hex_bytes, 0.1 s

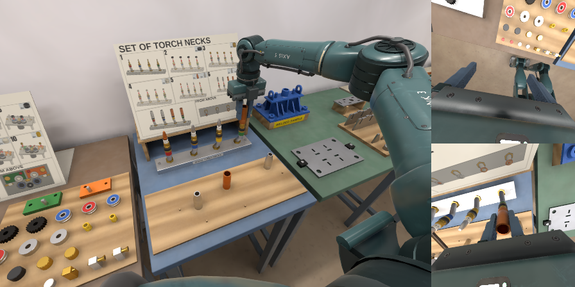R 95 352 557, 0 100 1, 93 0 38, 24. L -448 247 28, 0 100 0, 91 0 41, 110. Base. Head -24 41. Camera 1314, 0 65 76, 100 0 0

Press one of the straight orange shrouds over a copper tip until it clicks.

803807825800800800DDD800800800800800800000800800800800800
